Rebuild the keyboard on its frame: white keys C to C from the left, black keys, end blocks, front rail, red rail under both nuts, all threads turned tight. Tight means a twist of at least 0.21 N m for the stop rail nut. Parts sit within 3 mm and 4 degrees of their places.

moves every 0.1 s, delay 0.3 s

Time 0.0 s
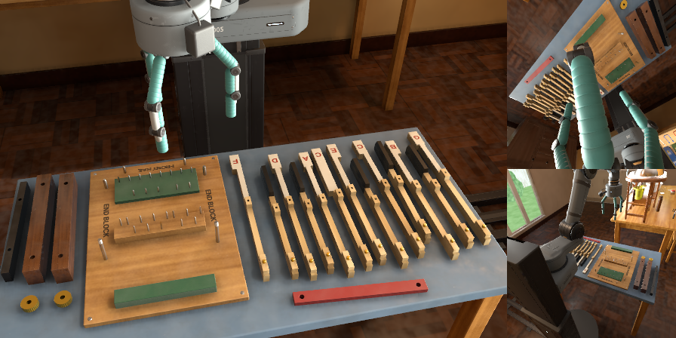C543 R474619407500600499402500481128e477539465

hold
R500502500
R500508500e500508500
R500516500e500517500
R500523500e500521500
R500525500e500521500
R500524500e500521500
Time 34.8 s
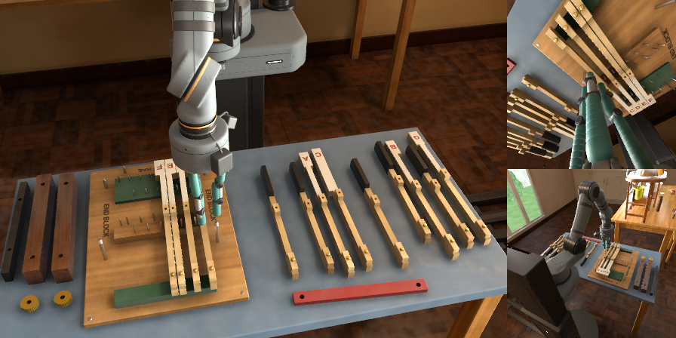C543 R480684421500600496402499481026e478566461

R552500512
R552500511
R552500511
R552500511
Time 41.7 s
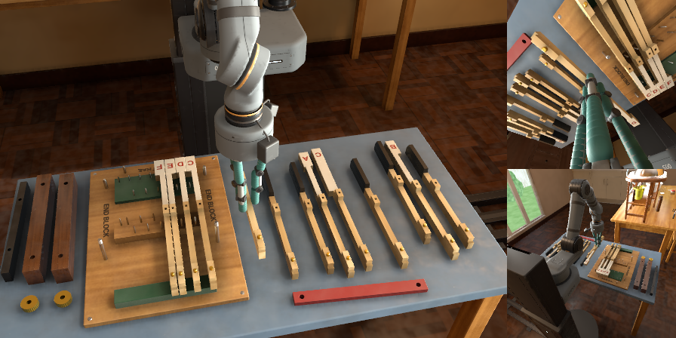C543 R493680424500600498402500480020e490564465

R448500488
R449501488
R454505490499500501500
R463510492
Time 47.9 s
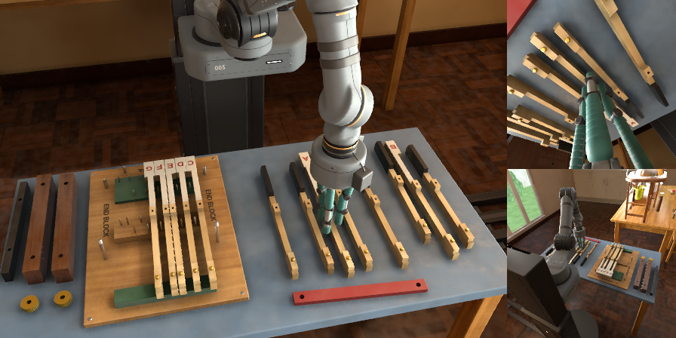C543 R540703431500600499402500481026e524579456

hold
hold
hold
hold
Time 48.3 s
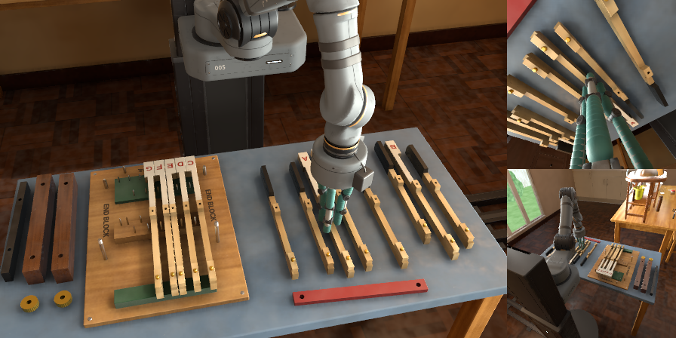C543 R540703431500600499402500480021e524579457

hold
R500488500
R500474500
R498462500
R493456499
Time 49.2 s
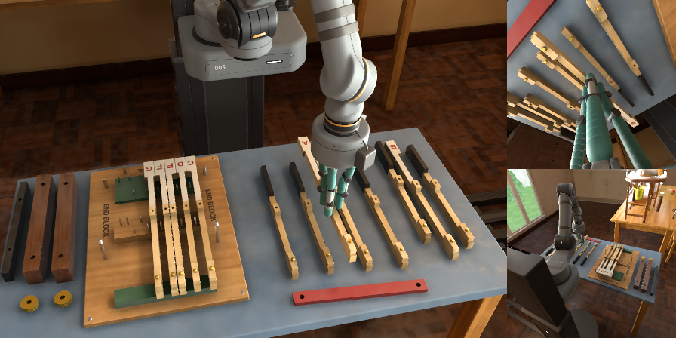C543 R538688431500600499402500480020e519570464

R449500491
R449500491
R449500491
R450500491
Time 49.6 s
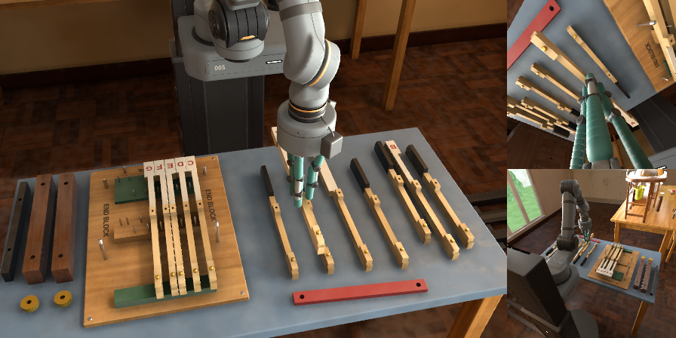C543 R523680428500600499402500480020e505565466

R450500491
R449500491499500500500
R450500491
R449500491
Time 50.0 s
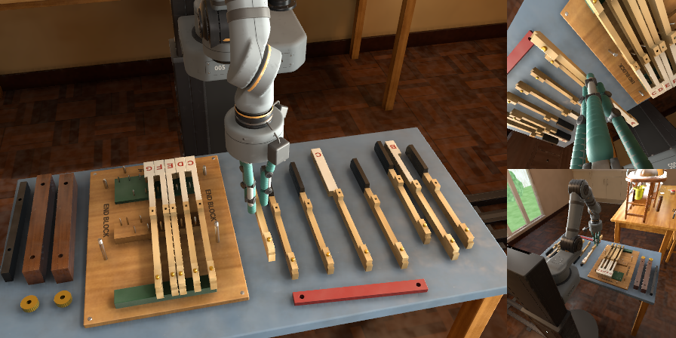C543 R501680424500600499402500480020e491564464

R450500491
R450500491
R450500491
R451501491499501501500
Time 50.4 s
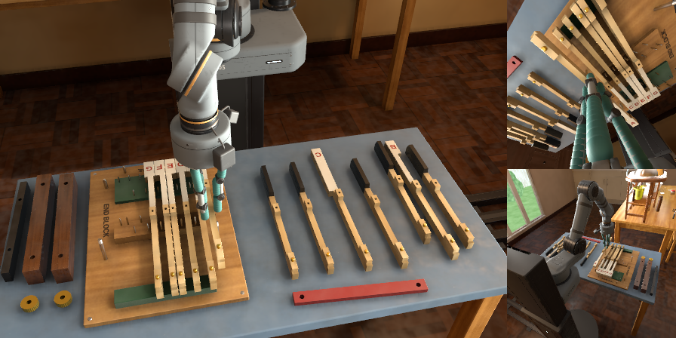C543 R476680419501600498402500480020e477565462

R458505492
R467510494499500500500
R480514496
R492515498
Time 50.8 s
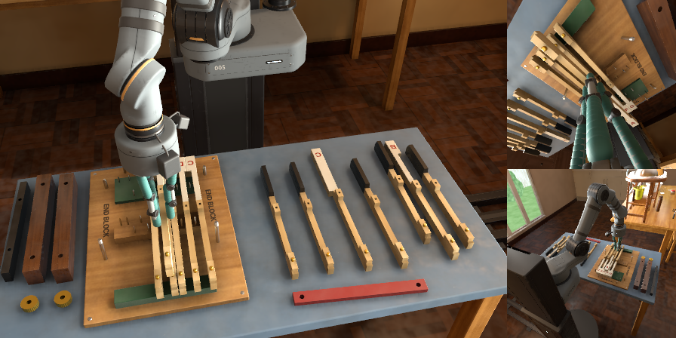C543 R454681415500600498402500480020e463568460

R498509500
hold
hold
hold
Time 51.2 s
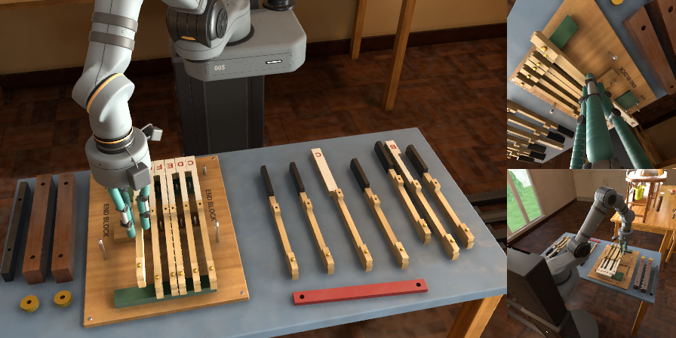C543 R444686413500600497402500481020e456572456

hold
R501502500
R500503500500500501500
R500504500
R500505500
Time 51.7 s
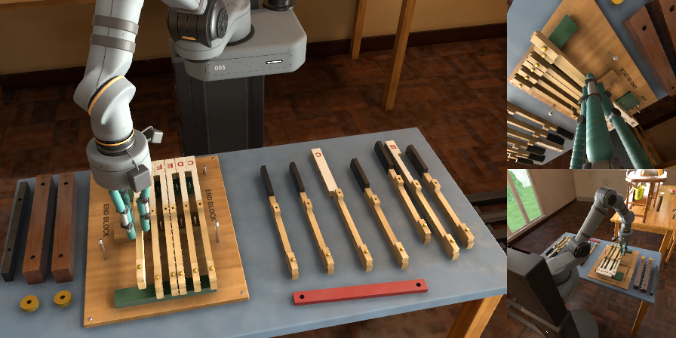C543 R444687413500600497402499481020e456573456

R500506500
R500506500
R500506501
R500505501
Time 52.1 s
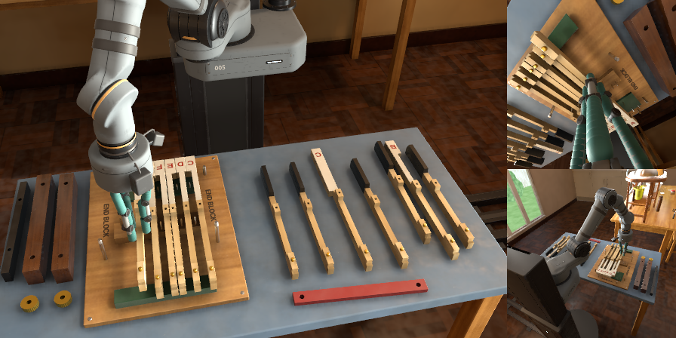C543 R444688413499600497402499480020e456573455

R500505500
R500505500
R500505500
R500505500500500500510
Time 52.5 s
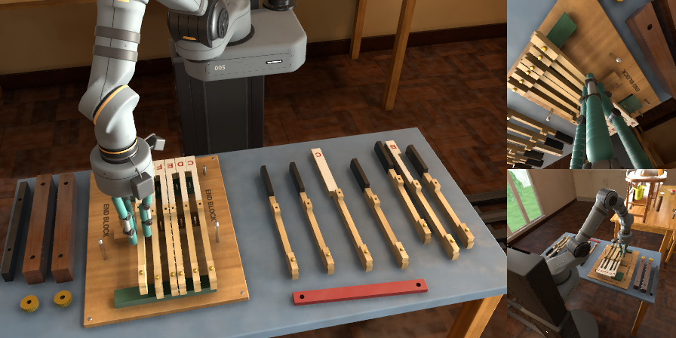C543 R444691413499600497402499480020e456575454

R500503500500500500506
R500500500
hold
hold
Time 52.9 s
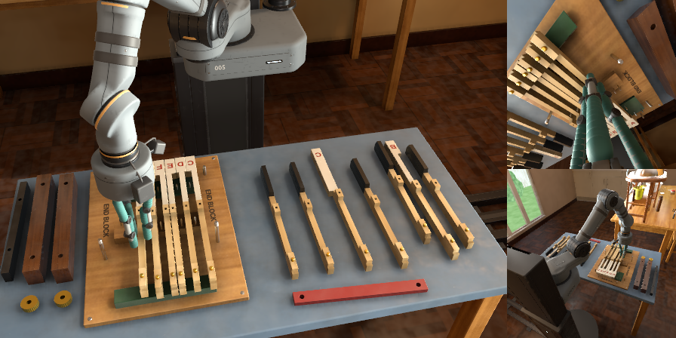C543 R444693413499600497402499480020e455576453

hold
R501487500
R505475501
R522477505
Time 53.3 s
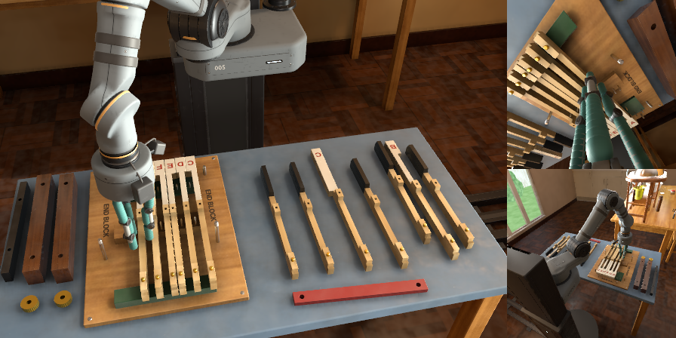C543 R444694413499600497402499480026e455576453

R541486508
R551494508501500500500
R554499509
R554500511
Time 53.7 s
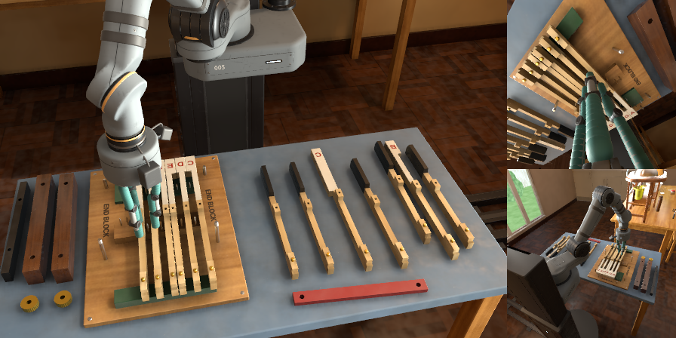C543 R450685415499600496402499481026e459571457

R554500511501500500500
R554500510
R554500509
R553500510
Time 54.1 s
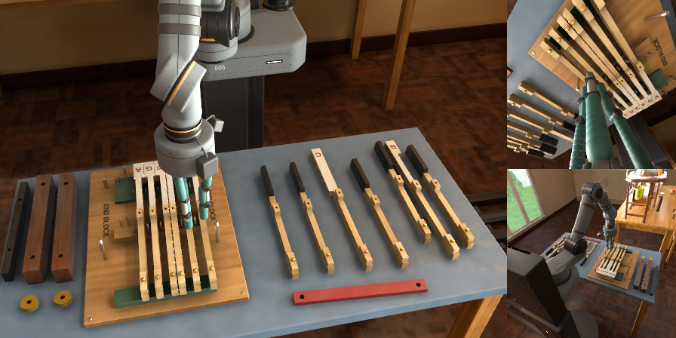C543 R474684419499600497402499481026e474567460

R553500510
R554500510
R554500510
R554500510501500499500
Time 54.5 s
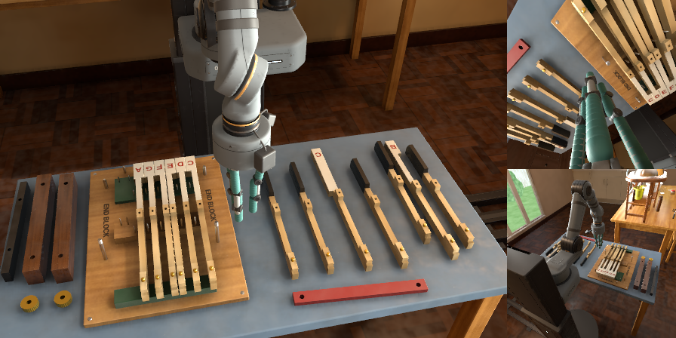C543 R498684424499600497402499481026e490566462

R554500511
R554500510
R554501510
R554501510
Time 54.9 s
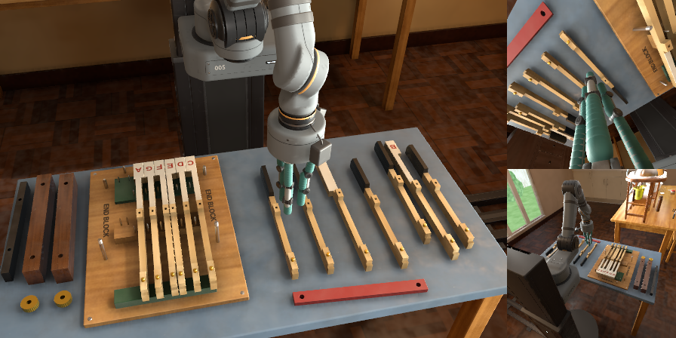C543 R521684428500600498402499481026e505566464

R554500510
R554500510
R554500510
R554500510500500500500
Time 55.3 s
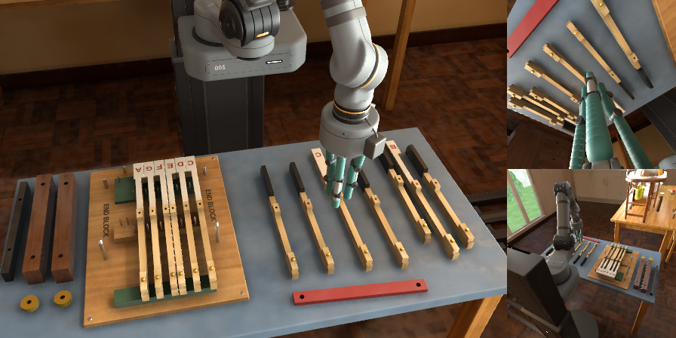C543 R545685433500600499402499481026e521568467

R554500510
R554501510
R552504510
R543512508500500499500
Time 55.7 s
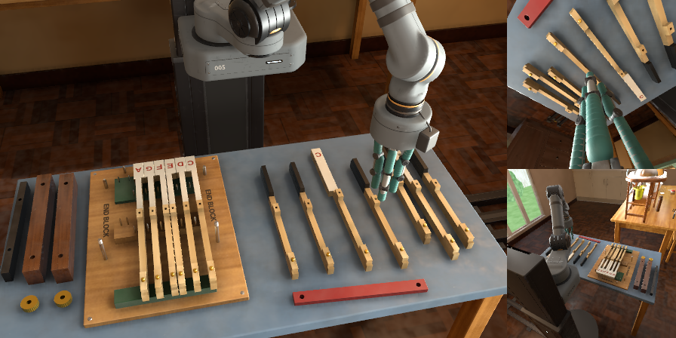C543 R569684437499600499402499481026e536573470

R532520506
R519522503
R507519500
R501511499
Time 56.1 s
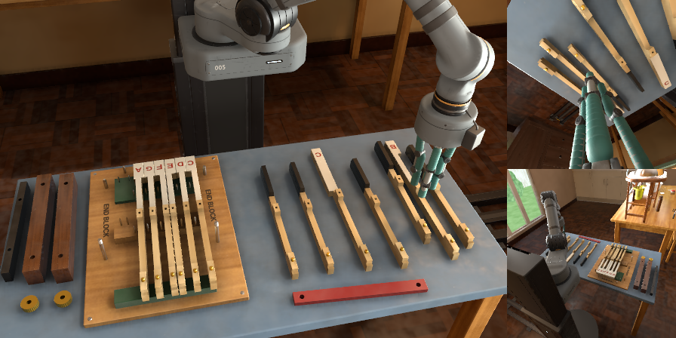C543 R590688442499600500402499481026e550582473

hold
hold
hold
R499509499
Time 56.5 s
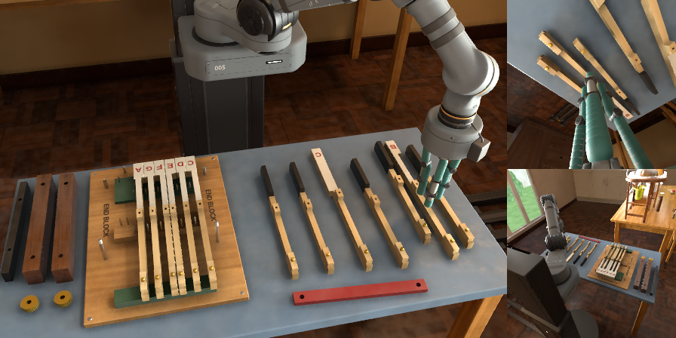C543 R593695442500600499402500481026e555588472

R499518499
R500520499
R500515500
R500508500
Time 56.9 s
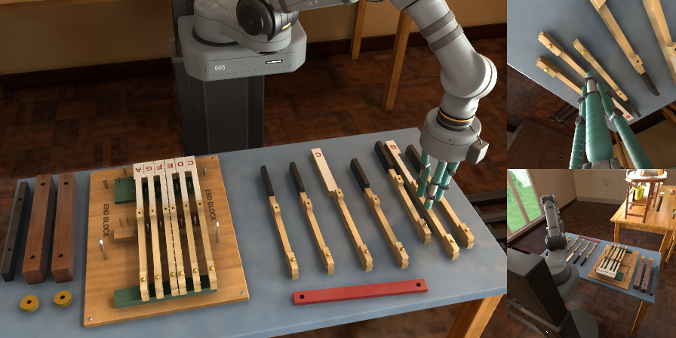C543 R593697442500600499402500481026e555588471

hold
hold
R500500500500499500486
hold
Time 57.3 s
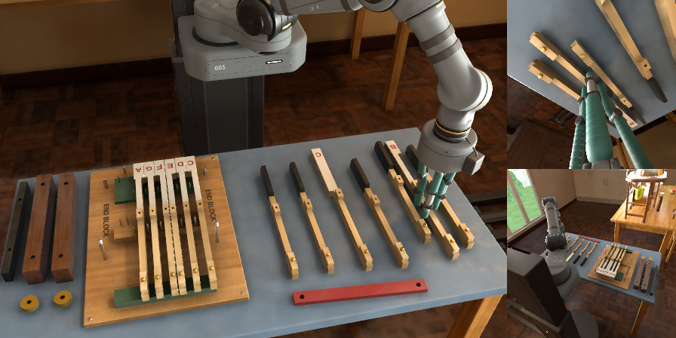C543 R593703442500600499402500481026e557592470

R500500500500500500500
hold
hold
hold
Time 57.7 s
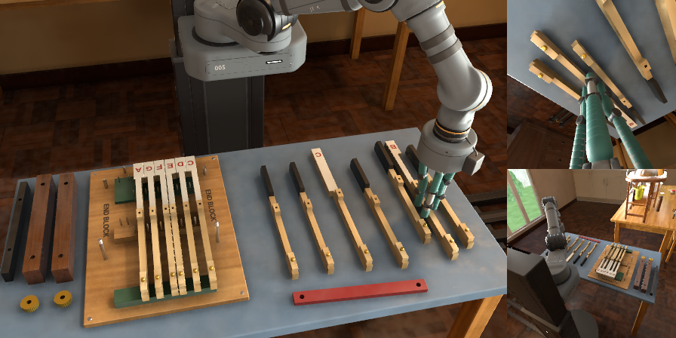C543 R593703442500600499402500480021e557592470

hold
hold
R500487500
R500474500
R497461500
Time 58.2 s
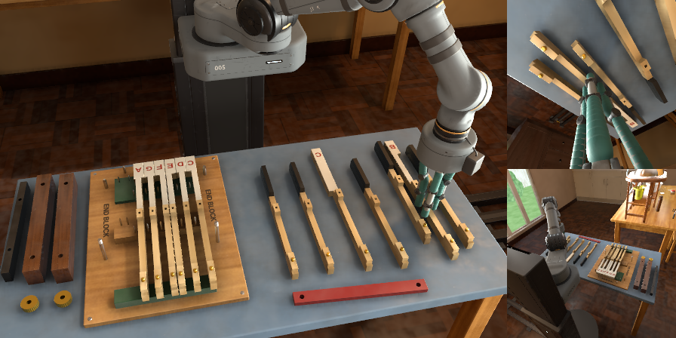C543 R593703442500600499402500481020e557592470

R491456499
R477462496
R462474492
R452487490
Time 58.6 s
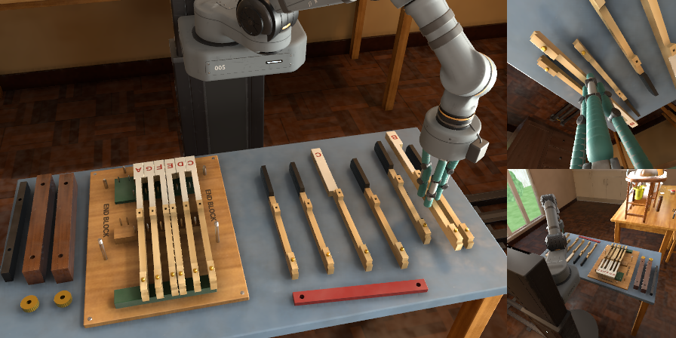C543 R593692441500600499402500480020e554586472

R449496490
R448500491
R448500491
R448500490
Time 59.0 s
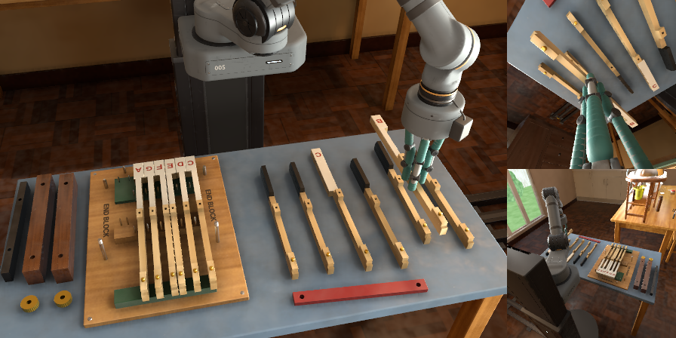C543 R578680439501600499402500480020e541575473

R448500490
R448500491
R448500491
R449499490500500500500
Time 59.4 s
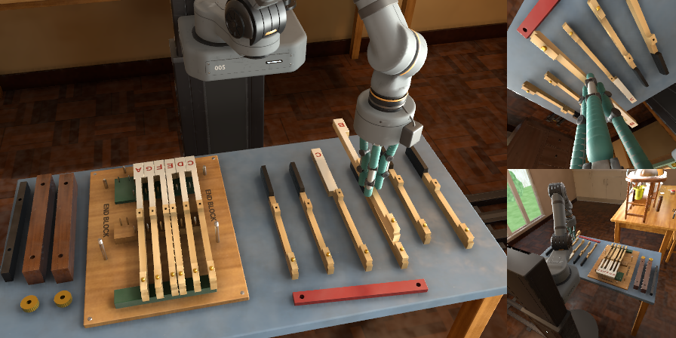C543 R555680434500600499402500480020e527569470

R449500490
R448500490
R449500490
R449500491499500501500
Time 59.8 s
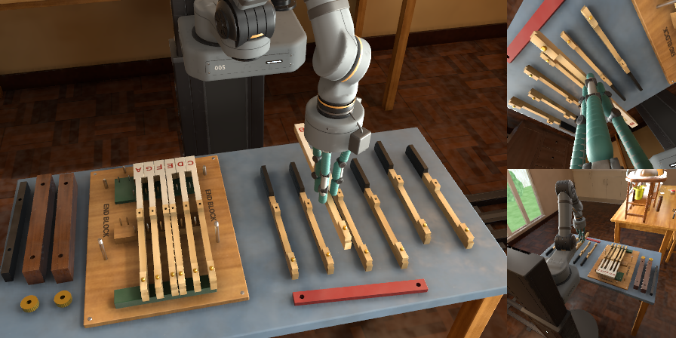C543 R533680430501600499402500480020e513566468

R448500491
R449500491
R449500490
R449500490
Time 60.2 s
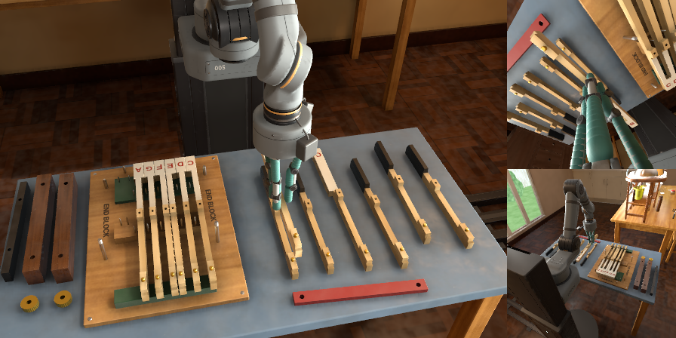C543 R510680426500600498402500480020e498564466

R448500490
R448500490
R449500490
R449500491499501500500
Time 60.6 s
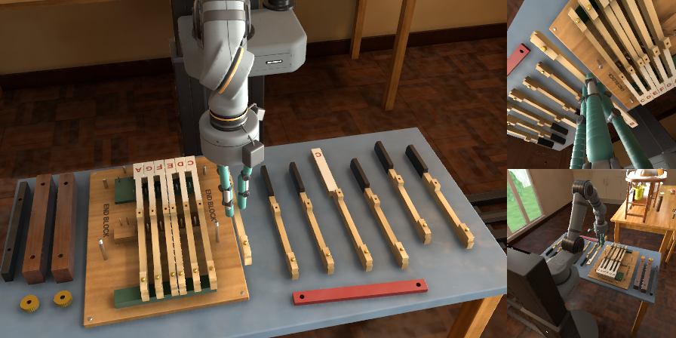C543 R487681421500600498402500480020e484564463

R449500490
R449500491
R450501491
R457505492
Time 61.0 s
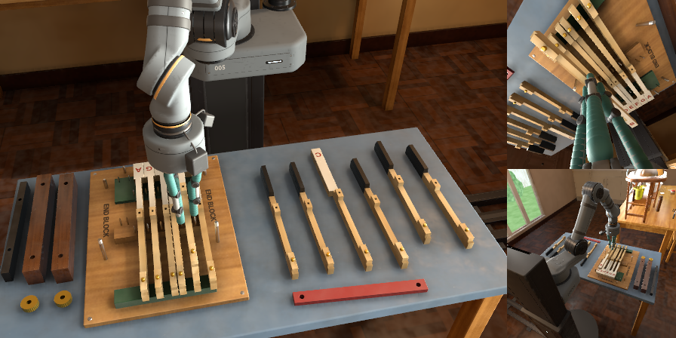C543 R464681417500600498402499480020e470567461

R465510493
R479514495
R491515498
R498509500
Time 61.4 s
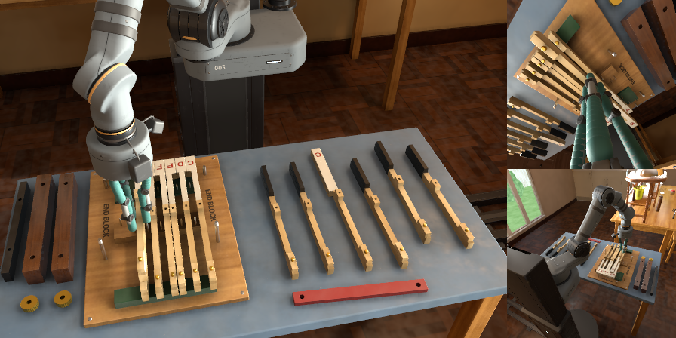C543 R443681413500600498402500481020e456571458

hold
hold
R501500500
hold
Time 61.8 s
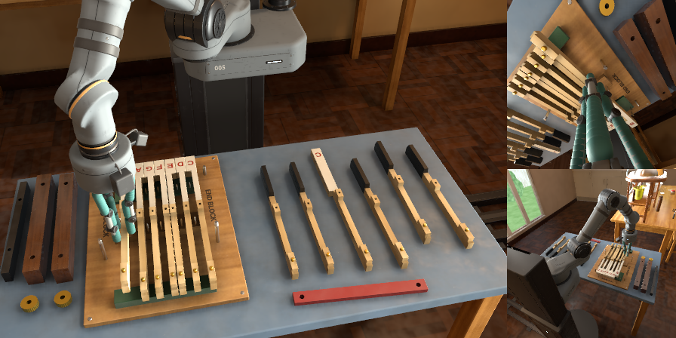C543 R437687412500600497402499481020e452575455

hold
R501500500
hold
hold
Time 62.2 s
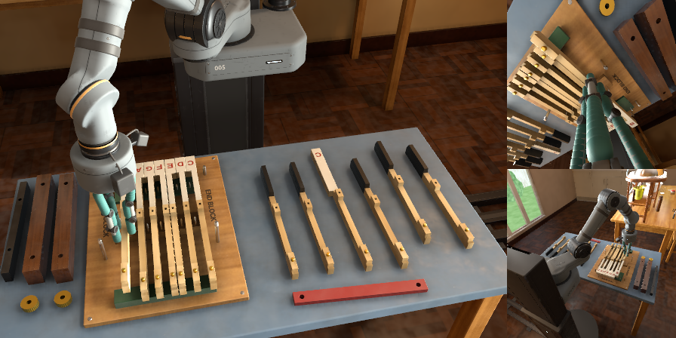C543 R437687412500600497402499481020e452575455

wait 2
R499501501500499500500
R499502502
R500504501
R500505500
R500505500
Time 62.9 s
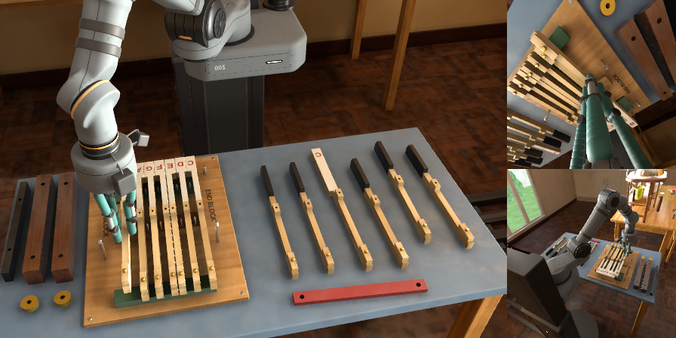C543 R437687412500600497402499480020e452575455

R500506500
R500506500
R500505500
R500505500
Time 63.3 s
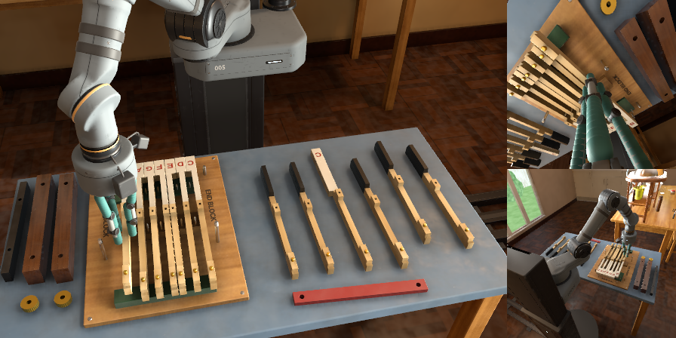C543 R437689412500600497402499480020e451575454

R500505500
R500506500
R500505500500500500510
R500503500500500500506
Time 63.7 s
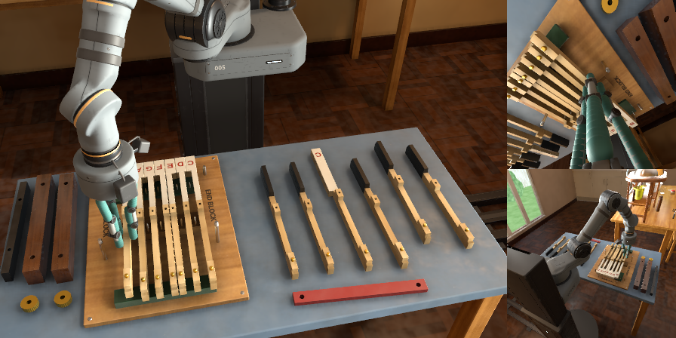C543 R437692412500600497402499480020e451577453

hold
R500500500
hold
hold
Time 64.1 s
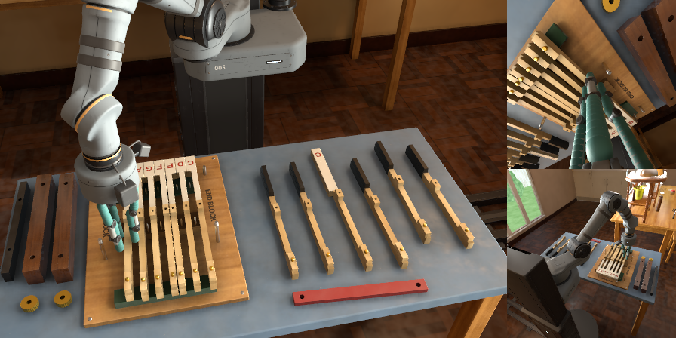C543 R437694412500600497402499480026e451578452

hold
hold
R499500500
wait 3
R501487500
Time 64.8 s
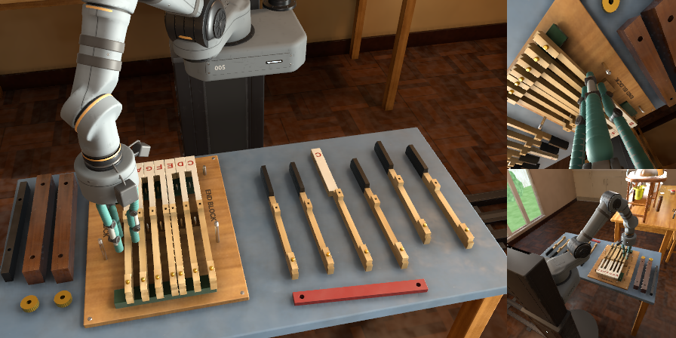C543 R437694412500600497402499480026e451578452

R505475501
R521476505
R540485508
R551493509
R553498510501500500500
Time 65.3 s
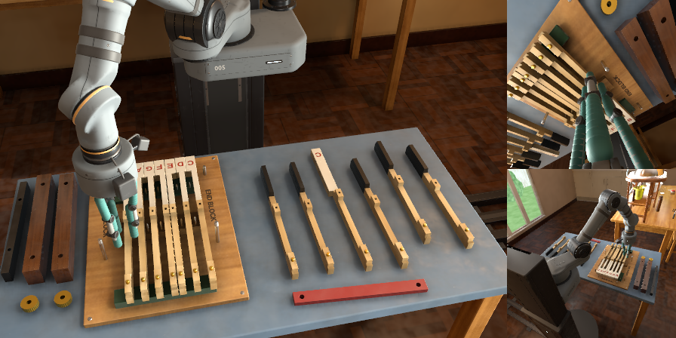C543 R437690412500600497402499480026e452575455

R553500511
R552500511
R553500511501500500500
R553500511
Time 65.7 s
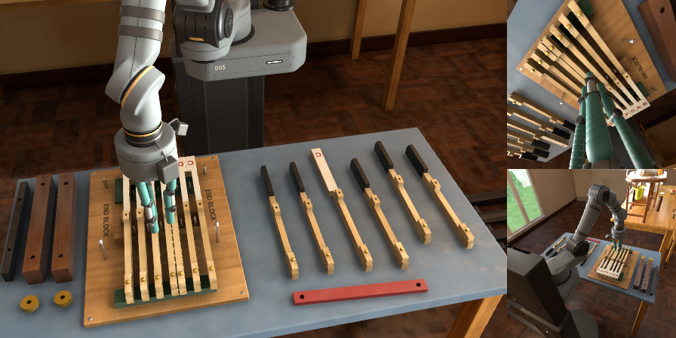C543 R458684416500600497402499480026e466569459

R553500511
R553500511
R553500511501500499500
R554500511
